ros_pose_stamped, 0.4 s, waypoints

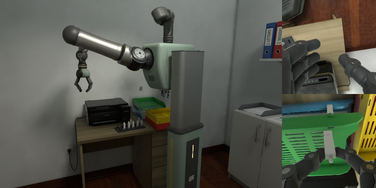R 548 -418 221, 11 32 -94, -95 30 -1, 9, tips 0 -12 143, 23 78 145, 0 14 146, -23 83 144. L 443 423 375, -1 0 -100, 50 87 0, 29, tips 0 25 145, 23 -22 147, 0 -22 147, -23 -23 147. Base. Camera -792 818 582, 80 -57 -19, -58 -81 -1
right_pose: {position: {x: 0.5477, y: -0.4180, z: 0.2214}, orientation: {x: -0.584, y: 0.793, z: 0.098, w: 0.142}}
right_gripper: {position: 0.0086}
right_thumb: {thumb_x: 0.0000, thumb_y: -0.0124, thumb_z: 0.1433}
right_index: {index_x: 0.0230, index_y: 0.0782, index_z: 0.1451}
right_middle: {middle_x: 0.0000, middle_y: 0.0139, middle_z: 0.1457}
right_ring: {ring_x: -0.0230, ring_y: 0.0829, ring_z: 0.1437}
left_pose: {position: {x: 0.4432, y: 0.4227, z: 0.3755}, orientation: {x: -0.260, y: -0.966, z: 0.001, w: 0.004}}
left_gripper: {position: 0.0290}
left_thumb: {thumb_x: 0.0000, thumb_y: 0.0245, thumb_z: 0.1452}
left_index: {index_x: 0.0230, index_y: -0.0223, index_z: 0.1467}
left_middle: {middle_x: 0.0000, middle_y: -0.0222, middle_z: 0.1467}
left_ring: {ring_x: -0.0230, ring_y: -0.0231, ring_z: 0.1468}
base: {forward: 0.0000, left: 0.0000, turn_left: 0.000}

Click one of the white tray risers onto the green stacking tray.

right_pose: {position: {x: 0.5462, y: -0.4124, z: 0.2028}, orientation: {x: -0.585, y: 0.791, z: 0.122, w: 0.127}}
right_gripper: {position: 0.0000}
right_thumb: {thumb_x: 0.0000, thumb_y: 0.0177, thumb_z: 0.1253}
right_index: {index_x: 0.0230, index_y: 0.0781, index_z: 0.1451}
right_middle: {middle_x: 0.0000, middle_y: -0.0318, middle_z: 0.1113}
right_ring: {ring_x: -0.0230, ring_y: 0.0877, ring_z: 0.1405}
left_pose: {position: {x: 0.4434, y: 0.4227, z: 0.3754}, orientation: {x: -0.260, y: -0.966, z: 0.001, w: 0.005}}
left_thumb: {thumb_x: 0.0000, thumb_y: 0.0244, thumb_z: 0.1452}
left_index: {index_x: 0.0230, index_y: -0.0224, index_z: 0.1467}
left_ring: {ring_x: -0.0230, ring_y: -0.0236, ring_z: 0.1469}
base: {forward: 0.0000, left: 0.0001, turn_left: 0.000}
